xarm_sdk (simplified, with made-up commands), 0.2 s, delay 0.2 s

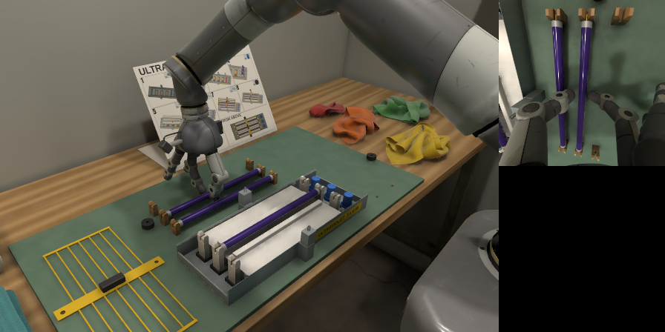R 688 -1 50, -17 1 -99, 98 -5 -17, 23, tips 0 -25 176, 30 125 157, 0 22 178, -30 124 157. Base. Camera 82 494 565, 60 -63 -50, -72 -69 1
arm.set_servo_cartesian([687.8, -1.1, 49.8, -170.4, 0.0, 87.0])
arm.set_gripper_position(129)
arm.move_thumb(0.0, -24.6, 175.7)
arm.move_index(30.3, 124.9, 156.7)
arm.move_middle(0.0, 21.9, 178.4)
arm.move_ring(-30.3, 124.1, 157.2)
base.move(0.0, 0.0, 0.0)

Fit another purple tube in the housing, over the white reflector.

arm.set_servo_cartesian([687.9, -1.1, 44.5, -170.6, 0.0, 86.9])
arm.set_gripper_position(120)
arm.move_thumb(0.0, -22.7, 175.7)
arm.move_index(30.3, 124.3, 156.4)
arm.move_middle(0.0, 19.5, 178.4)
arm.move_ring(-30.3, 124.3, 156.9)
